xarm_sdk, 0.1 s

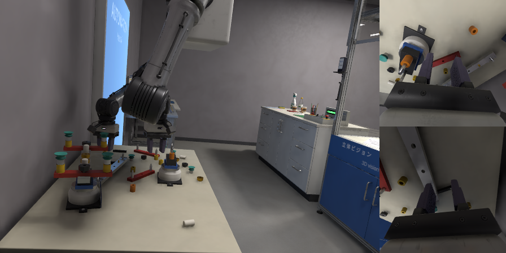R 331 -139 99, 0 0 -100, 97 -24 0, 33. L 117 25 150, 0 0 -100, 96 28 0, 37. Base. Camera 134 1086 439, -13 -98 -18, -99 11 10
right.set_servo_cartesian([331.4, -139.3, 98.7, 179.8, 0.0, 76.0])
right.set_gripper_position(302)
left.set_servo_cartesian([117.5, 25.2, 150.0, 179.9, -0.1, 106.2])
left.set_gripper_position(333)
base.move(0.0, 0.0, 0.0)

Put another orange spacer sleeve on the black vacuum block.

right.set_servo_cartesian([331.3, -139.5, 98.5, 179.9, 0.0, 76.0])
left.set_servo_cartesian([154.3, 55.2, 124.4, 180.0, 0.0, 109.8])
